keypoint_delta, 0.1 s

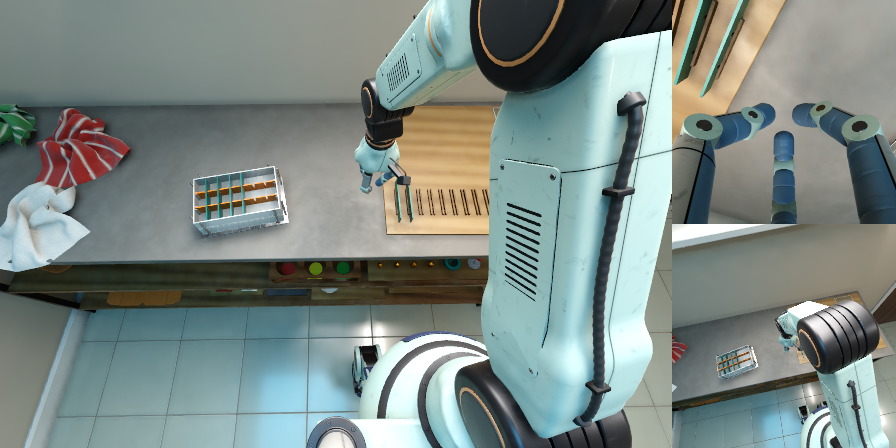R 87 625 412, 0 100 -1, -100 0 -5, 17, tips 0 -17 147, 14 8 146, -15 8 146. Base. Camera 739, 0 90 43, 100 0 0

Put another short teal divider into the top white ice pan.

R553503501496500499504500501t500500500i500500500m500500500 B500500500
